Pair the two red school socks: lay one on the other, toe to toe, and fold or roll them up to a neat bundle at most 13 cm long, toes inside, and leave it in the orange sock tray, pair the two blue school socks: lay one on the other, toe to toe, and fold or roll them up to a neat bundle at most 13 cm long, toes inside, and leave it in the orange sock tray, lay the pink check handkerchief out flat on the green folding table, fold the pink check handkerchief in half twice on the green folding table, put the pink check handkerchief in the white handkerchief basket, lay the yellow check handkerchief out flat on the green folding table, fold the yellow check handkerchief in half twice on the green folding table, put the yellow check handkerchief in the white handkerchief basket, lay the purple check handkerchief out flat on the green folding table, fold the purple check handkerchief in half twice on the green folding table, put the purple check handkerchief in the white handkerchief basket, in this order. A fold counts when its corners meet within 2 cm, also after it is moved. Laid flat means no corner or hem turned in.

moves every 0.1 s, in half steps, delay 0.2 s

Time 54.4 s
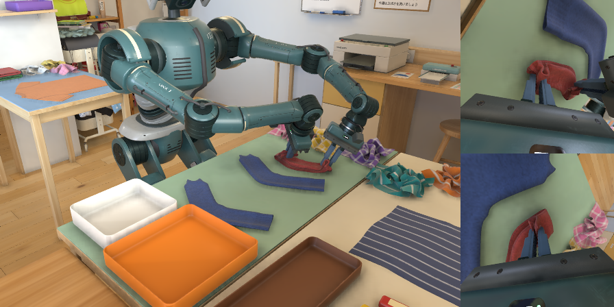C525 R548633532485587547483451585006e484587486 L576639521455589499413456525009e575570590

R500500500500500500500
hold
R503500503498500500500
R511500505
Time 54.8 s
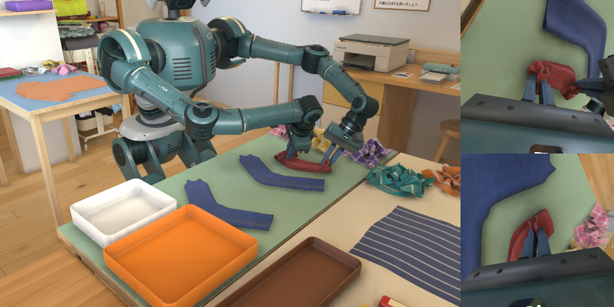C525 R548633532485587547484451586006e484588487 L576639521455589499413456525009e575570590

R515502508496500499500
R512504509495500497500
R509504506495500497500
R505506503496500499500
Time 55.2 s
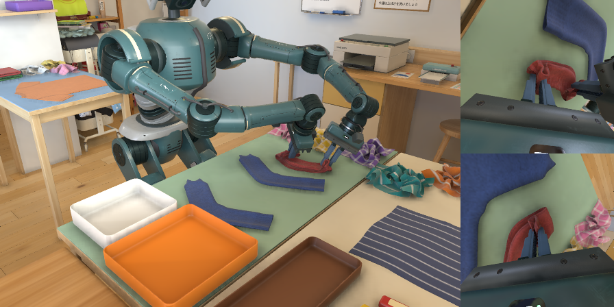C525 R551634533485588545483453587006e485587489 L576639521455589499413456525009e575570590

R502510500
R500512500500502500520
hold
hold
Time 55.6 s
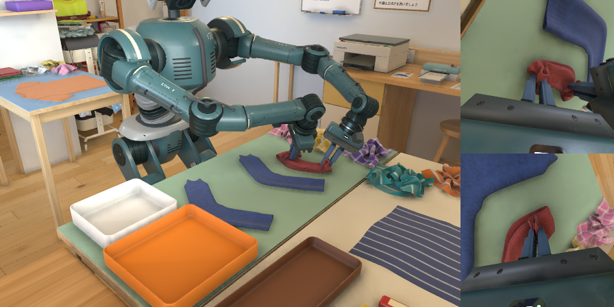C525 R552635533486589543483455588006e486587491 L576639521455589499413456525009e575570590

hold
hold
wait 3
R501498504e504490499
R501498504500498500500e504488499
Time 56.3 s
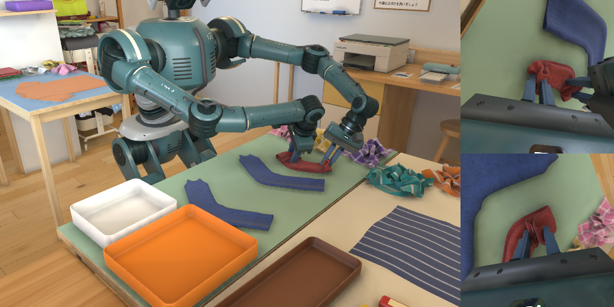C525 R551636533487589543484455588026e486587490 L576639521455589499413456525009e575570590

R501500502
hold
hold
R503486497496502499500
